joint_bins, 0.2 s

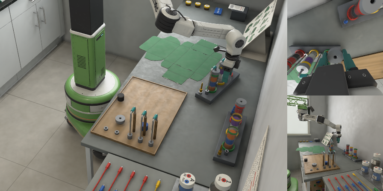R joints 65 85 -105 102 82 -76 45, 833 -196 996, 0 0 -100, -11 -99 0, 48. Torso joints 541. Base. Camera 951 -1756 2121, -26 71 -65, 92 38 6

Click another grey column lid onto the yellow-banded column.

128 128 128 128 128 128 127 80 128 128 122 128
